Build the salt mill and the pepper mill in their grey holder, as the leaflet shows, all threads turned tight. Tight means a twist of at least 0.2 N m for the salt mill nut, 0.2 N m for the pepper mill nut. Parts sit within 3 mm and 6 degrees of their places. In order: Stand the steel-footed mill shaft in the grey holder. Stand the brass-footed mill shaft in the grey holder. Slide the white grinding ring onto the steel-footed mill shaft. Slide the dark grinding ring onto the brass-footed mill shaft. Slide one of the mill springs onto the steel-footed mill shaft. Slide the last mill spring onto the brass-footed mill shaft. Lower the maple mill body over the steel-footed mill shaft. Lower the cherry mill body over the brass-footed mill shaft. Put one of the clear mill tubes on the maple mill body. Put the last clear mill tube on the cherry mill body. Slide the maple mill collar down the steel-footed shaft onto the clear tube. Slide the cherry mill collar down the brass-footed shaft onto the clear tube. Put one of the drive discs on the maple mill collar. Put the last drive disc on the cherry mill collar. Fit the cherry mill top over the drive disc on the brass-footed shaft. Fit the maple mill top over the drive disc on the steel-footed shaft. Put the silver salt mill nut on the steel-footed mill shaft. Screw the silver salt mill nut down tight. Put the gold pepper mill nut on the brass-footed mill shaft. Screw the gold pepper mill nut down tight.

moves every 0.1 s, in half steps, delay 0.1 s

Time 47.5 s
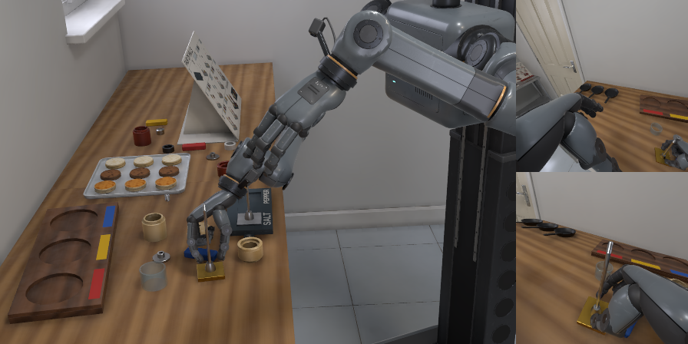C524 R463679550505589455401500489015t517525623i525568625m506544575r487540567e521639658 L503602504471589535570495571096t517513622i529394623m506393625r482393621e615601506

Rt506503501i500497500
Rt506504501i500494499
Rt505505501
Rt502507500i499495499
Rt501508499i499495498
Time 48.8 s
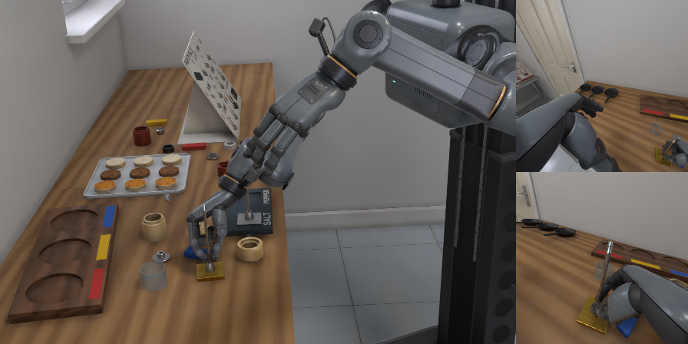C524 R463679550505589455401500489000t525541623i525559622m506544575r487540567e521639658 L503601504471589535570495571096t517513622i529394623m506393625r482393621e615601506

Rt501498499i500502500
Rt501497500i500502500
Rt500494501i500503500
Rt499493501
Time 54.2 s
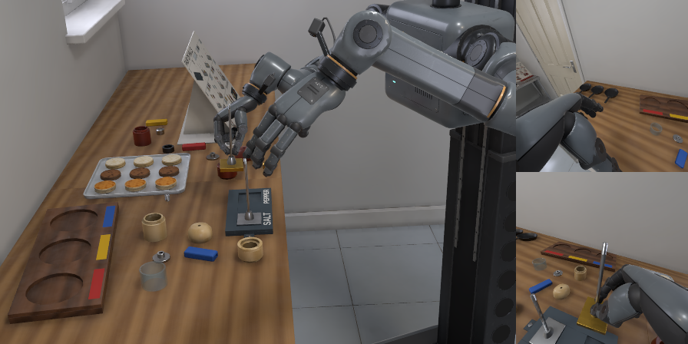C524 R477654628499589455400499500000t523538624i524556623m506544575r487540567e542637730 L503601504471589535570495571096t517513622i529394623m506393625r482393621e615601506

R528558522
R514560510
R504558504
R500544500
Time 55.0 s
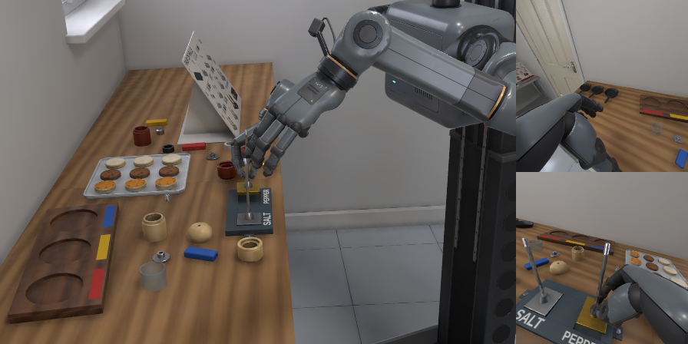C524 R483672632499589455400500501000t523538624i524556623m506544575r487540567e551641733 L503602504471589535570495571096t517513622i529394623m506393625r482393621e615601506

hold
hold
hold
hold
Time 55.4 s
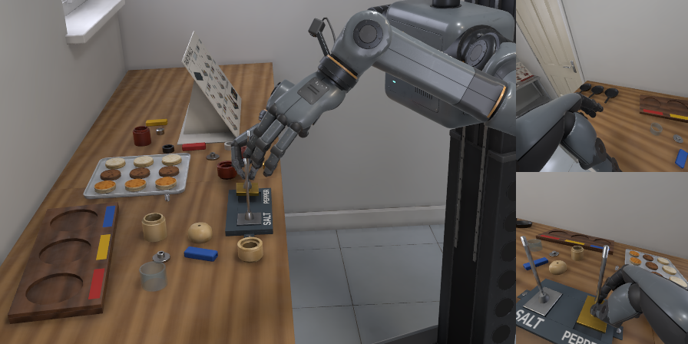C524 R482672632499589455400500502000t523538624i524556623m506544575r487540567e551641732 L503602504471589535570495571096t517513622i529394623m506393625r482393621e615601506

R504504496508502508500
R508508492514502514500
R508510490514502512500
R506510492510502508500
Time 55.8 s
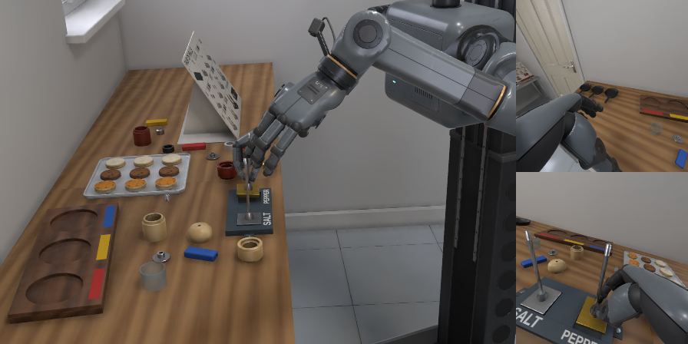C524 R483673631493592461400494503000t523538624i524556623m506544575r487540567e551643730 L503602504471589535570495571096t517513622i529394623m506393625r482393621e615601506

R502508496504502506500
R502506500
R502504500500500500500
R504500498
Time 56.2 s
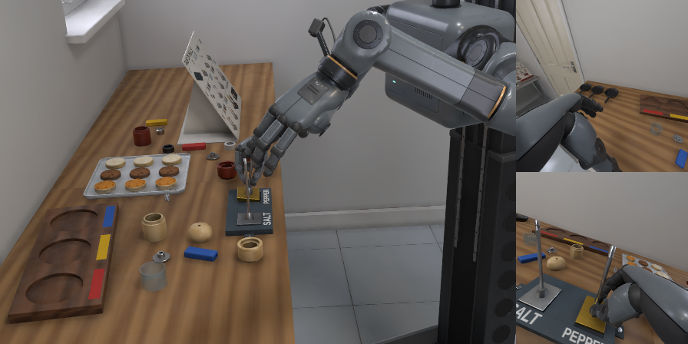C524 R484675630489593464401490504000t523538624i524556623m506544575r487540567e551645729 L503602504471589535570495571096t517513622i529394623m506393625r482393621e615601506

R506498496
R506498494
R504500496498500498500
R502500500496500496500
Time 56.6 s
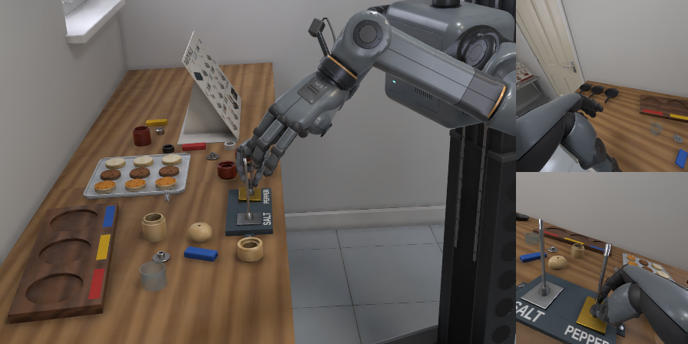C524 R485675629490593464401490504000t523538624i524556623m506544575r487540567e551645728 L503602504471589535570495571096t517513622i529394623m506393625r482393621e615601506

R498502504494500494500
R496504504492500490500e500490510
R494504506490500488500
R494504506488500490500
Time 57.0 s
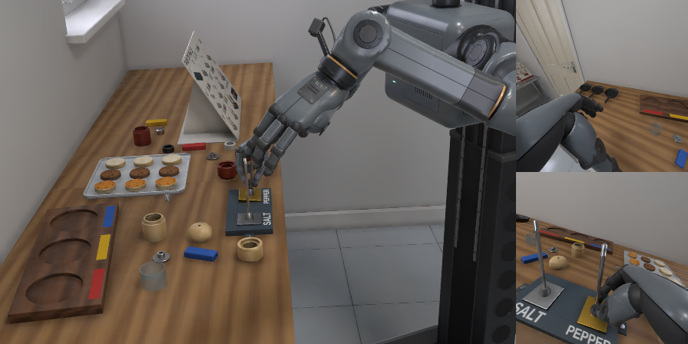C524 R484676630496591458400498504000t523538624i524556623m506544575r487540567e552643730 L503601504471589535570495571096t517513622i529394623m506393625r482393621e615601506

R494504506490500492500
R496502506492500492500
R496500504
R498502502
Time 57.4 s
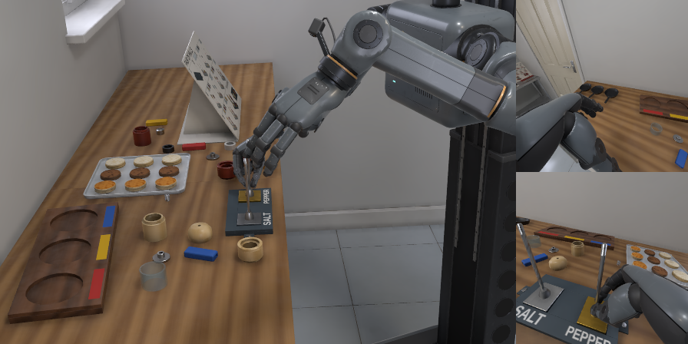C524 R483677631501588453400503504000t523538624i524556623m506544575r487540567e553642731 L503602504471589535570495571096t517513622i529394623m506393625r482393621e615601506

hold
hold
hold
R500500502t501503499i500497499
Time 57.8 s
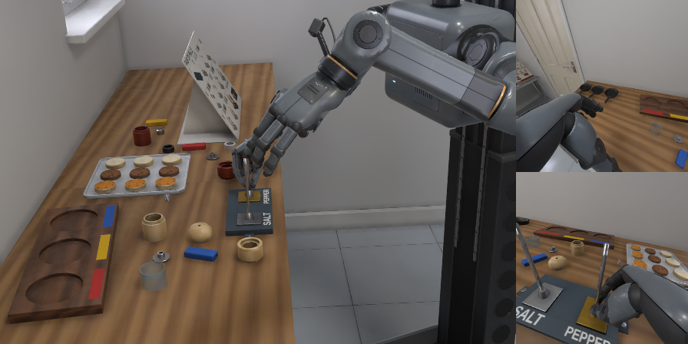C524 R483677631501588453400503504000t523538624i524556623m506544575r487540567e553643731 L503602504471589535570495571096t517513622i529394623m506393625r482393621e615601506

Rt500499500i500499500
R500500500i500501500
Rt500499500i500502500
Rt500498500i500503500
R500500502t500497500i500503500
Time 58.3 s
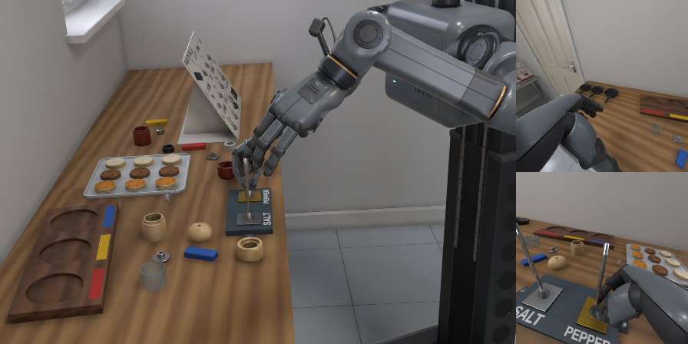C524 R483677631501588453400503504000t523536624i525558623m506544575r487540567e553643731 L503601504471589535570495571096t517513622i529394623m506393625r482393621e615601506

R500494508t498488500i501510501
R502486518t496484500i501517502
R502476538500502500500t496483500i502518502
R500472558500504500500t496488500i501511501e520460544
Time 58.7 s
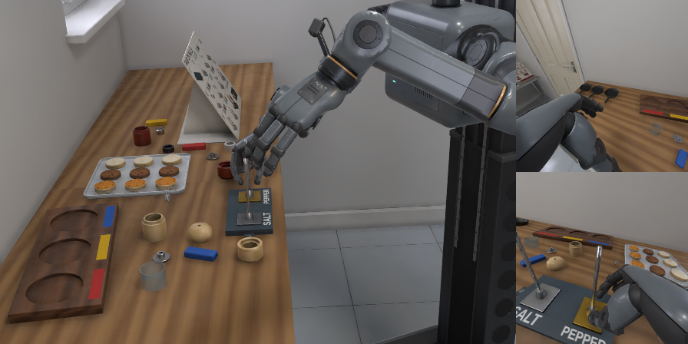C524 R483674635501588453400503505022t520521624i526575625m506544575r487540567e554640734 L503602504471589535570495571096t517513622i529394623m506393625r482393621e615601506

R496478578500510500500i500503500e532454548
R494488590502518498500e546458544
R492496598502524498500e554462538
R490500602502526498500e558466532
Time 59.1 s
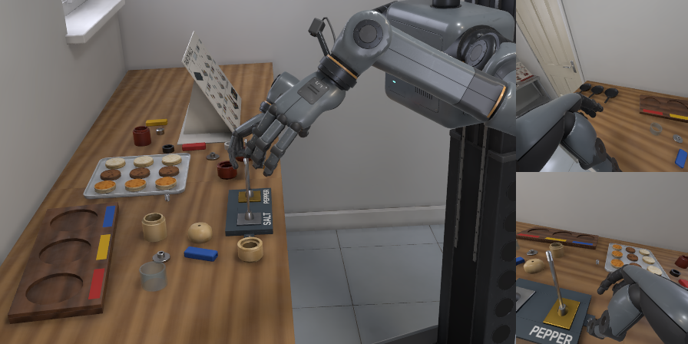C524 R482671654496588453401504517030t518514624i526578625m506544575r487540567e564630744 L503601504471589535570495571096t517513622i529394623m506393625r482393621e615601506

R488500604502526498500e560472524
R488500602502526500500e558474518
R490502602502528500500e554478514
R490502602502528498500
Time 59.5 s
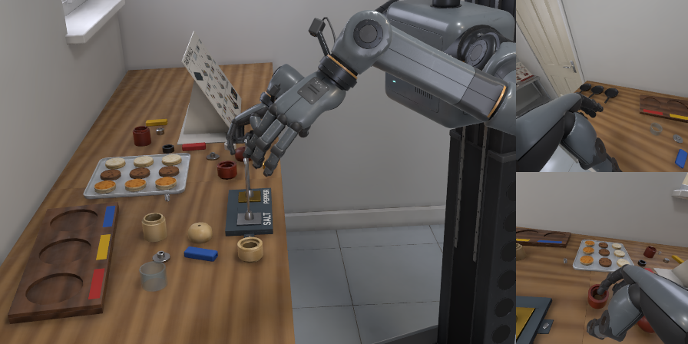C524 R479671676488589456407505536030t517514624i526578625m506544575r487540567e576624749 L503601504471589535570495571096t517513622i529394623m506393625r482393621e615601506

R490502602502526498500
R488502602502526498500
R488502602504528498500e534488502
R490500600504528498500e528488502
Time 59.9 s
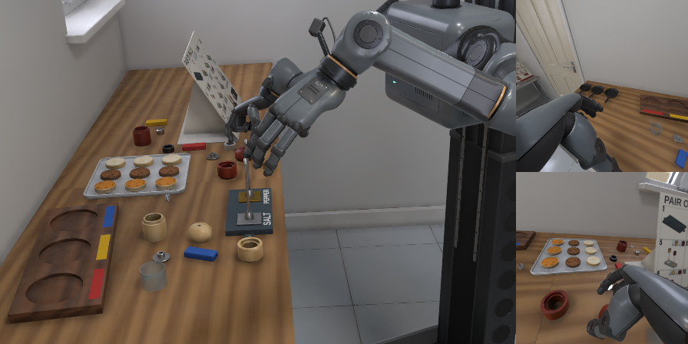C524 R476671698481590460416506553030t517514624i526578625m506544575r487540567e585622749 L503601504471589535570495571096t517513622i529394623m506393625r482393621e615601506

R490500600502526498500e524494500
R490502600502526500500e520498498
R490508590502526500500e512502496
R492516574502524498500
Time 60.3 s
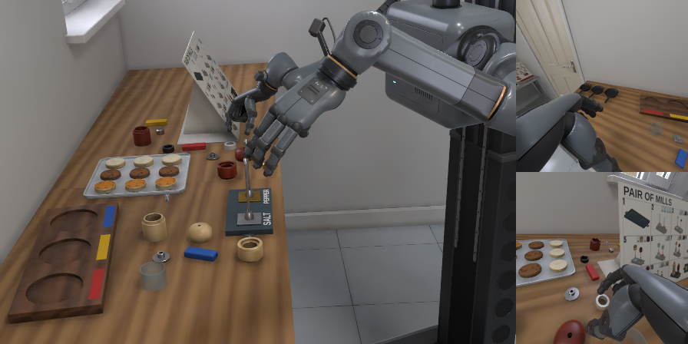C524 R473672719474590465428506569030t517514624i526578625m506544575r487540567e590621749 L503601504471589535570495571096t517513622i529394623m506393625r482393621e615601506

R494522546502516498500
R496526522502510500500
R498520508
R500510502
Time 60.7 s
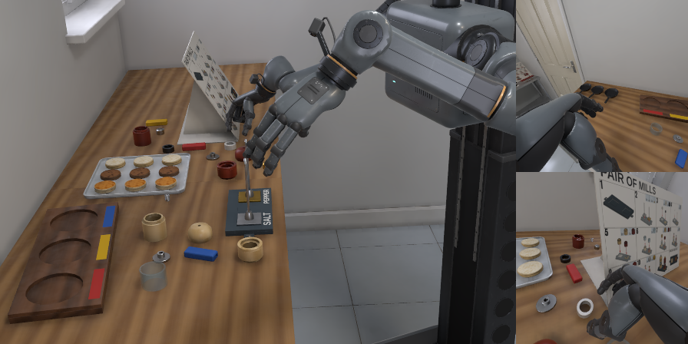C524 R472677726472590468434506575030t517514624i526577625m506544575r487540567e590624748 L503602504471589535570495571096t517513622i529394623m506393625r482393621e615601506

Ri500501500
hold
hold
hold
R494506494
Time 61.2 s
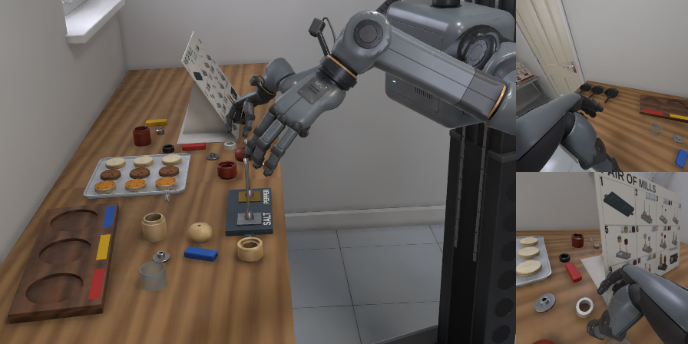C524 R472677726472591468434506575030t517514624i526578625m506544575r487540567e590624748 L503601504471589535570495571096t517513622i529394623m506393625r482393621e615601506

R486512490
R478518486
R476524482
R480528486
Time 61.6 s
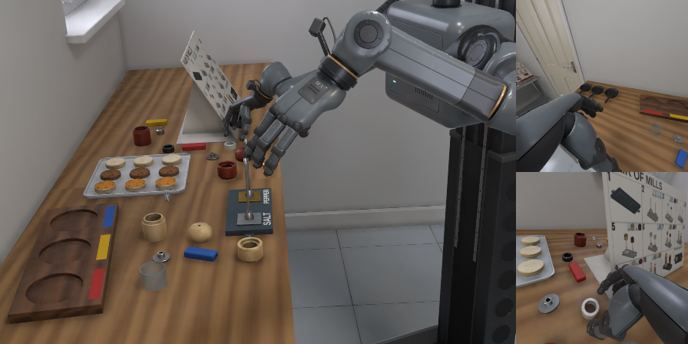C524 R468681723472591468434506575030t517514624i526578625m506544575r487540567e585627747 L503601504471589535570495571096t517513622i529394623m506393625r482393621e615601506

R490526492e486510496
R496520496
R500512498
R500506500
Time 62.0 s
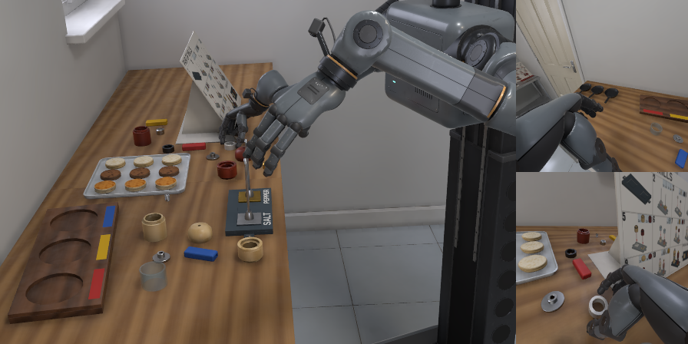C524 R467685722472591468434506575030t517514624i526578625m506544575r487540567e583629746 L503601504471589535570495571096t517513622i529394623m506393625r482393621e615601506

hold
hold
hold
Rt499506499i499495500
hold
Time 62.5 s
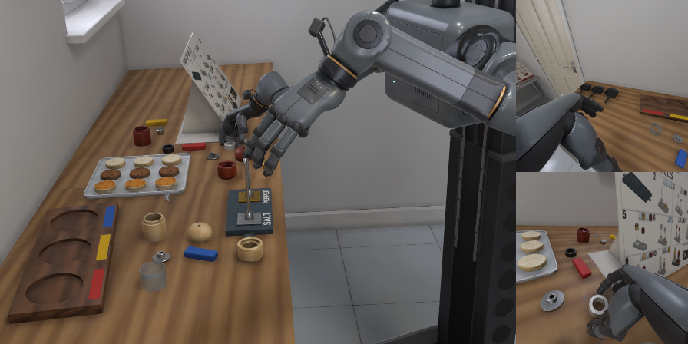C524 R467686722472591468434506575029t517515624i526577625m506544575r487540567e583630746 L503601504471589535570495571096t517513622i529394623m506393625r482393621e615601506

Ri500495500
Rt500504500i499495500
Ri499495500
Rt500503500i499495500
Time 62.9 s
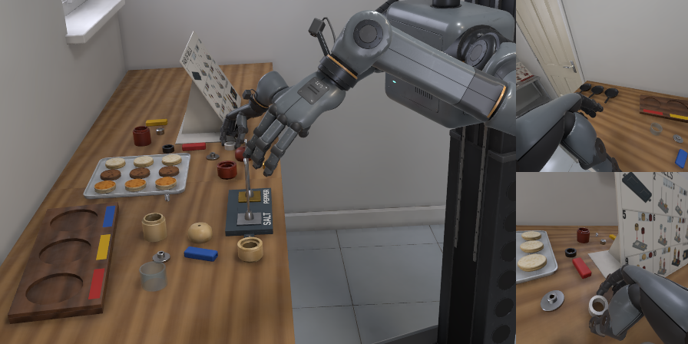C524 R467686722472591468434506575020t517521623i526570625m506544575r487540567e583630746 L503601504471589535570495571096t517513622i529394623m506393625r482393621e615601506

Rt500504500i500499500
Rt501503500i500496499m500500499
Rt501507499i499492498m500500497r500500498
Rt501511498i499488497r500500497
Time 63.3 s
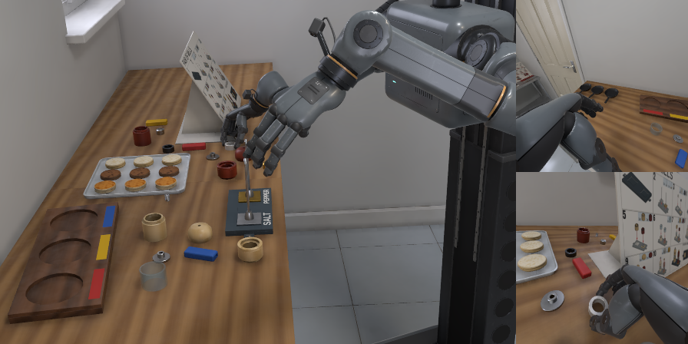C524 R467686722472591468434506575018t517522624i525569625m506544574r487540566e583630746 L503601504471589535570495571096t517513622i529394623m506393625r482393621e615601506

Rm500500497r500500497
Rt501512498i499488497m500500497r500500497
Rm500500497r500500497
Rt502512498i499488497m500500497r500500497
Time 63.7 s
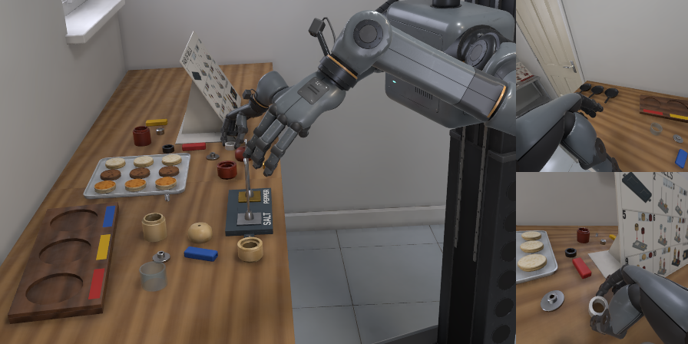C524 R467686722472591468434506575017t515523624i525568625m506544570r487540562e583629746 L503601504471589535570495571096t517513622i529394623m506393625r482393621e615601506

Rm500500497r500500497
R500498500
R500496500m500500497r500501497
R500484498
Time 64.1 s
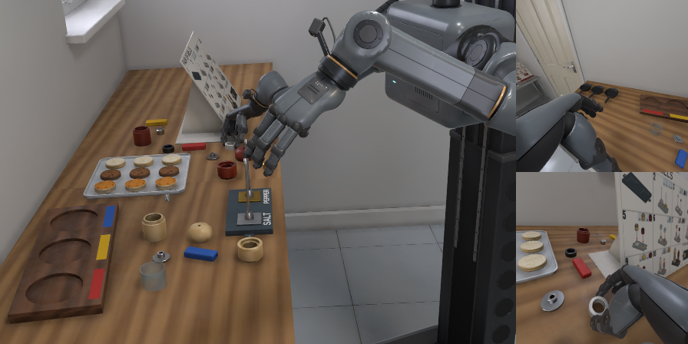C524 R466685722472591468434506575017t515523624i525568625m506544567r487540559e583629746 L503601504471589535570495571096t517513622i529394623m506393625r482393621e615601506

R502470492
R504458474500494500500t503512498m500501498r500501499
R506448450500488500500
R508442430500484500500e486478512
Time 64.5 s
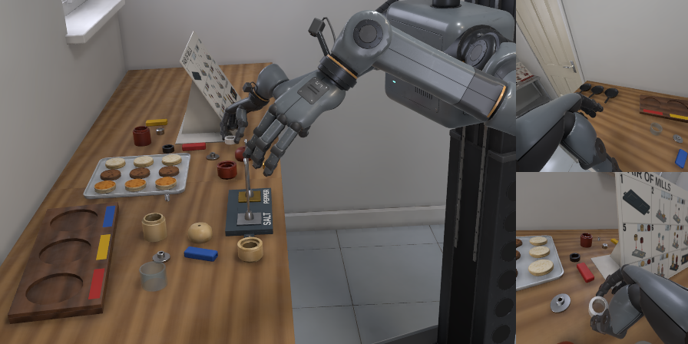C524 R467677716473591467431506572017t516523624i525568625m506545564r487542557e583627747 L503601504471589535570495571096t517513622i529394623m506393625r482393621e615601506

R508438418500482500500e476478512
R510438410500482500500e470482510
R510438408500480500500e464484508
R508440410500480498500e458484508
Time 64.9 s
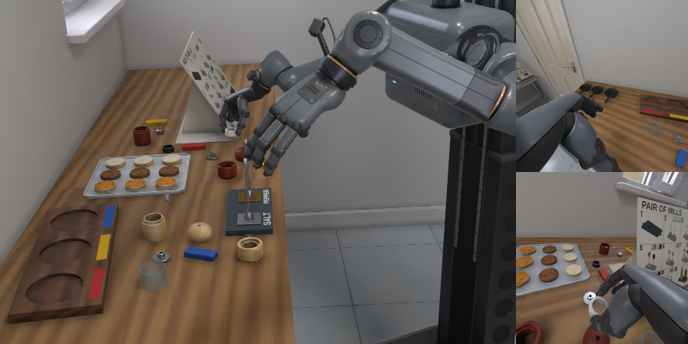C524 R470664697478591464422505562017t516523624i525568625m506545564r487542557e577623749 L503602504471589535570495571096t517513622i529394623m506393625r482393621e615601506

R506440412498480500500e450486502
R492446416498480500500
R470458426500480500500
R442470438500480500500
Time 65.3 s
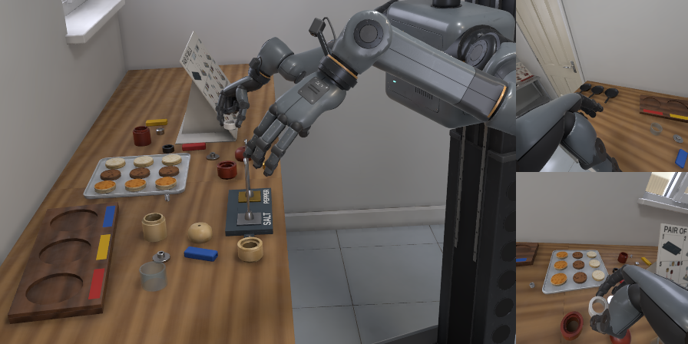C524 R468653679483591461413505550017t516523624i525568625m506545564r487542557e563620749 L503601504471589535570495571096t517513622i529394623m506393625r482393621e615601506

R416482446498480498500
R402490452498480498500
R398492454500480500500
R412490450500480502500
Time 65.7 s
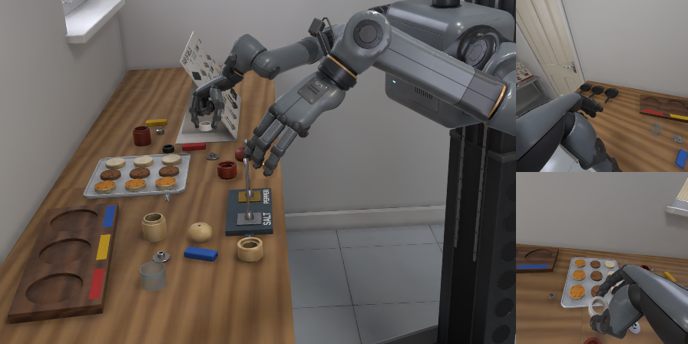C524 R449650669490591460407506537017t516523624i525568625m506545564r487542557e542618742 L503601504471589535570495571096t517513622i529394623m506393625r482393621e615601506

R438488444498480502500
R476486434498480502500
R518484424498480502500e472504478
R548484416498480500500
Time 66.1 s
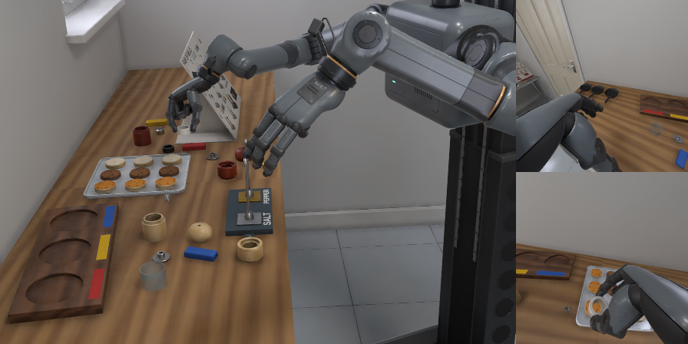C524 R443647655496591458403506522017t516523624i525568625m506545564r487542557e531619735 L503602504471589535570495571096t517513622i529394623m506393625r482393621e615601506

R560482414500480500500
R562482412500480500500
R562482412500482500500t504512497r500501500
R560482414500482500500
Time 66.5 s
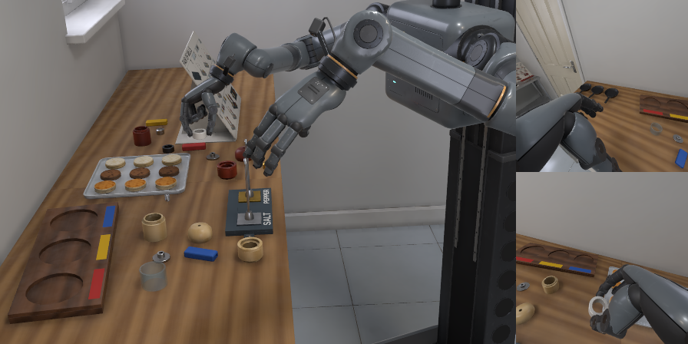C524 R457643636502591458401506508017t516523624i525568625m506545564r487542557e527622730 L503601504471589535570495571096t517513622i529394623m506393625r482393621e615601506

R562482412498480500500
R562482412498480500500e468508458
R562480412500480500500
R562482414500480500500
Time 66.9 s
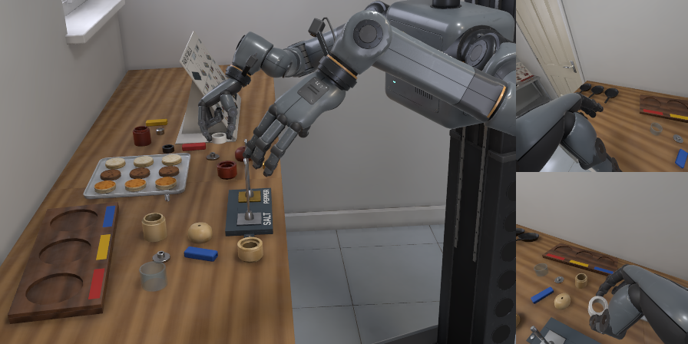C524 R470639617508591459400505494017t517523623i525568625m506545564r486543557e520624720 L503601504471589535570495571096t517513622i529394623m506393625r482393621e615601506

R560484416500480500500
R550490428500484498500
R536502448498488498500
R522510470498492500500
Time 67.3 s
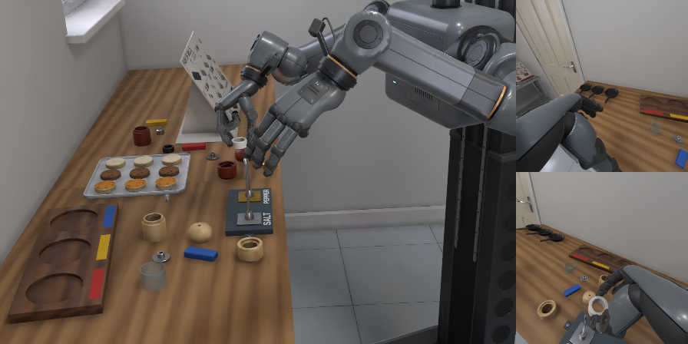C524 R481637601513591460402506482017t517523623i525568625m506545564r486543557e514627709 L503602504471589535570495571096t517513622i529394623m506393625r482393621e615601506

R510514490t501512498
R502510500
hold
hold
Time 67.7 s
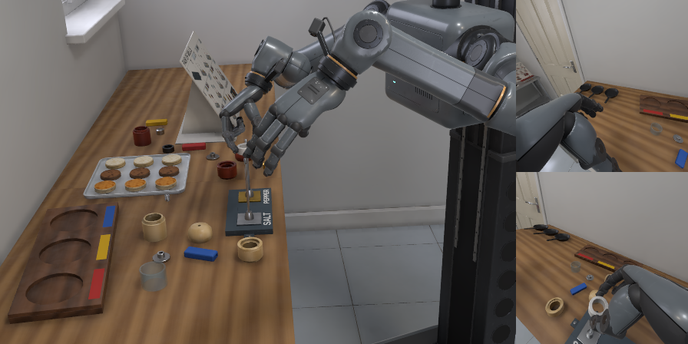C524 R483640600513591460402506480017t516523623i525568625m506545564r486543557e515628709 L503601504471589535570495571096t517513622i529394623m506393625r482393621e615601506

hold
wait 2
R498506500
R498518500502500498500
R498540500
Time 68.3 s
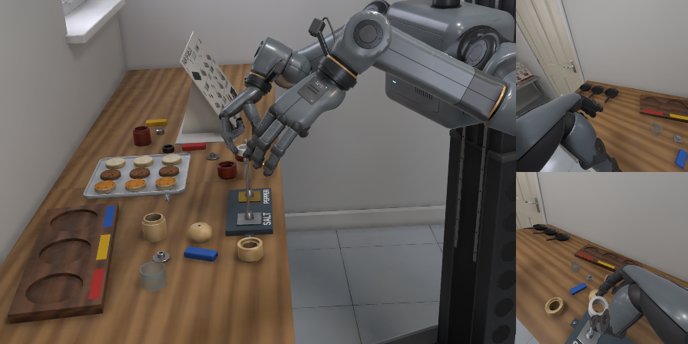C524 R482641600514591460402506480017t516523623i525568625m506545564r486543557e515628709 L503601504471589535570495571096t517513622i529394623m506393625r482393621e615601506

R500560500
R500580500e522522512
R500594500e526526512
R500602502e530530508
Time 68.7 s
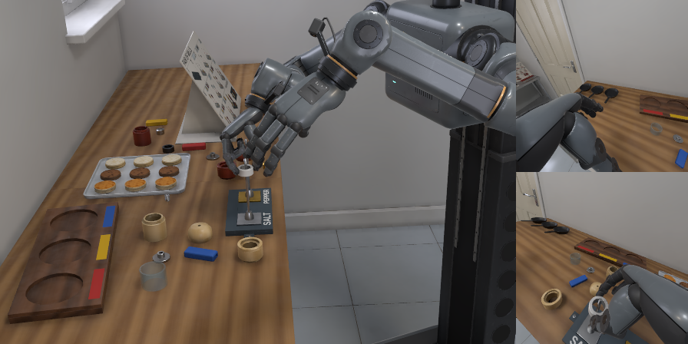C524 R482658600514591461402507480017t516523623i525568625m506545564r486543557e520633711 L503601504471589535570495571096t517513622i529394623m506393625r482393621e615601506

R502600500e530532504
R502588500
R500570500
R500548500
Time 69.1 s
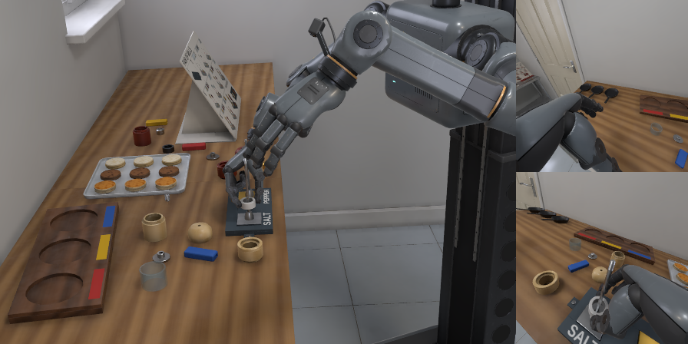C524 R482677600515591461402507480017t516523623i525568625m506545564r486543557e525639711 L503602504471589535570495571096t517513622i529394623m506393625r482393621e615601506

R500530500
R500516500
R500508500
hold
